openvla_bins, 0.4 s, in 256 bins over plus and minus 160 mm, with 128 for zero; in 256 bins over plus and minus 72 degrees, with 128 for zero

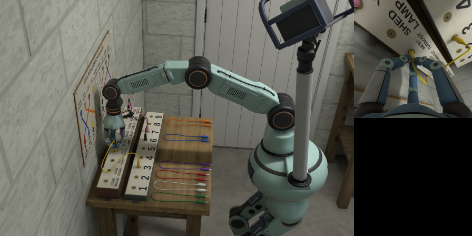R -264 113 1830, -4 90 43, 25 43 -87, 3, tips 0 -13 148, 4 7 145, -6 4 145. Base. Camera 1239, 2 -82 -57

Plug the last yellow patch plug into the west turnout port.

128 127 128 128 128 128 16 128 111 134 143 136 135 114 137 136 128 128 128
